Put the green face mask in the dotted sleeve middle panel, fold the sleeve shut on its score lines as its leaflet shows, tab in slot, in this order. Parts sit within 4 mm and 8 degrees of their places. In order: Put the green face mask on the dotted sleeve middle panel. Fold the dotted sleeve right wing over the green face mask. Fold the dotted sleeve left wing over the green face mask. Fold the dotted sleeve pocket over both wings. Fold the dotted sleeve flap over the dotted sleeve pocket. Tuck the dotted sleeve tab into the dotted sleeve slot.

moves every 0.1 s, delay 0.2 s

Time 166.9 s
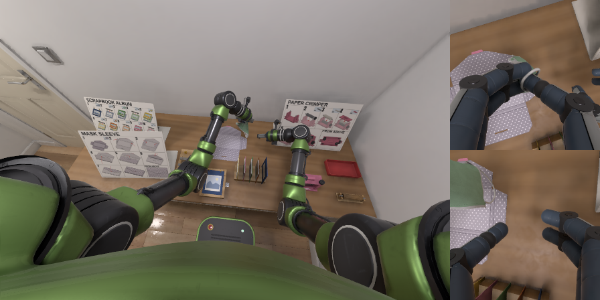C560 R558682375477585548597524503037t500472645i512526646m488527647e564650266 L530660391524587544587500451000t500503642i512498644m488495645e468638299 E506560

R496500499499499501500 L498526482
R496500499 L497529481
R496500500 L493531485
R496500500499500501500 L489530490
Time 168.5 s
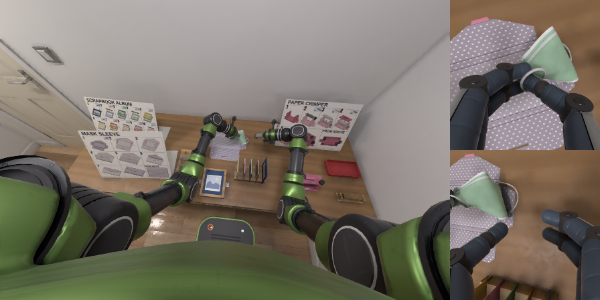C560 R554683376473585545596528504037t500472645i512526646m488527647e564649268 L514692390524587544587500451000t500503642i512498644m488495645e459644291 E506560

R496500500 L481518507
R496500500 L481517507
R497500500499500501500 L482515506
R496500499 L481514506
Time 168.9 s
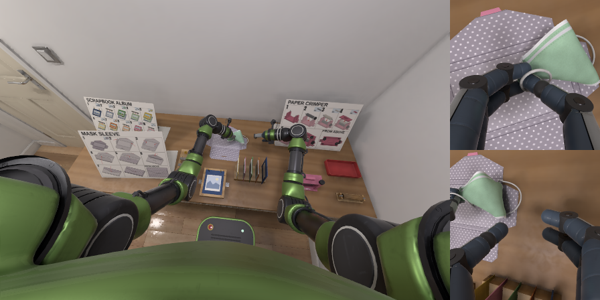C560 R553683376471585544595530504037t500472645i512526646m488527647e564649268 L508699392524587544587500451000t500503642i512498644m488495645e457644292 E506560

R496500499499500501500 L481512506
R496500499 L482512506
R496500499499499501500 L483510506
R496500500499499502500 L484508505
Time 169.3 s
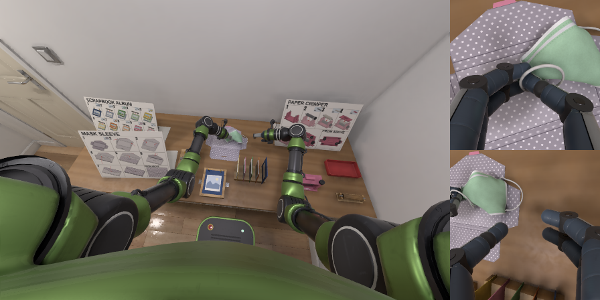C560 R552683376470585543595531504037t500472645i512526646m488527647e564649269 L502703394524587544587500451000t500503642i512498644m488495645e456643294 E506560

R496500500 L485506505
R496501500 L486505505
R496501499500500501500 L486504505
R497500499499500501500 L487503504
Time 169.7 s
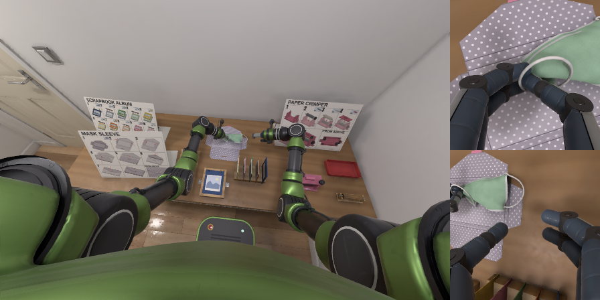C560 R551684376468585542594533505037t500472645i512526646m488527647e564649269 L497706396524587544587500451000t500503642i512498644m488495645e454642296 E506560

R497500499 L490502503
hold
hold
hold
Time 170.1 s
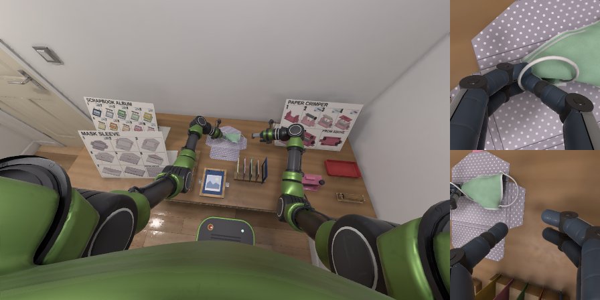C560 R550684376468585541594534504037t500472645i512526646m488527647e564649270 L493708398524587544587500451000t500503642i512498644m488495645e453641298 E506560

hold
L499497497502507504500
L498495496505513508500
R500499499 L498493495506519511500
L497492494507520512500
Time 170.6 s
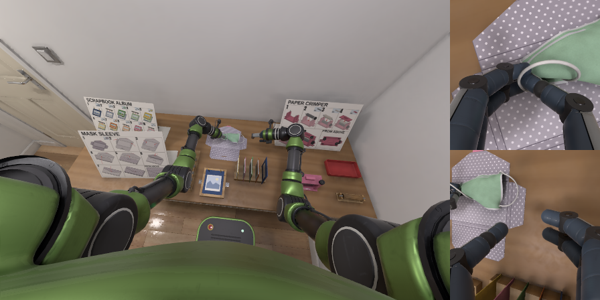C560 R549684376468585541594534504037t500472645i512526646m488527647e564649270 L493707398524587544586502448000t500503642i512498644m488495645e453641298 E506560

L497492494507521512500
L497494495507521512500
L497495496507521513500
L497497497507521513500
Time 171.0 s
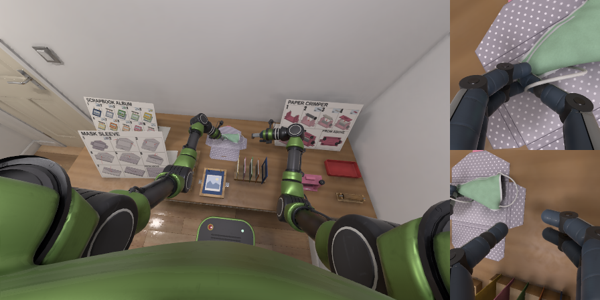C560 R550684376468585541594534504037t500472645i512526646m488527647e564649270 L492705396523586546571518431000t500503642i512498644m488495645e454641298 E506560

L497498498507521513500
L497499499506520513500
L497500500506520513500
L497501500506520514500
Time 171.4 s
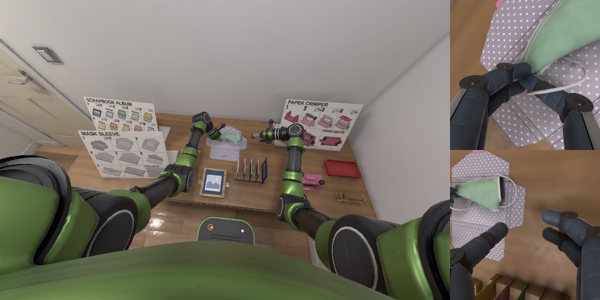C560 R550684376468585541594534504037t500472645i512526646m488527647e564649270 L491705396522585547549532419000t500503642i512498644m488495645e455641299 E506560

L497502500507521514500
L497503501507521514500
L497503501507521513500
L496503501506520513500
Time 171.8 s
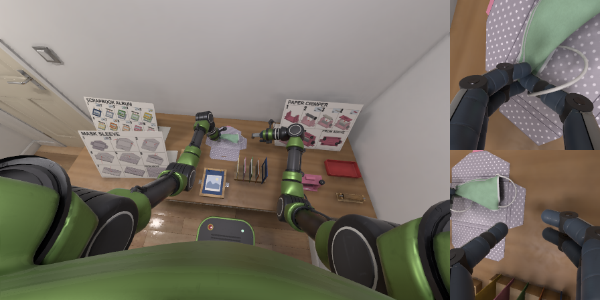C560 R550684376468585541594534504037t500472645i512526646m488527647e564649270 L490705396520585549524544413000t500503642i512498644m488495645e457640300 E506560

L497503500506520514500
L497503500506519513500
L498501500505514510500
hold
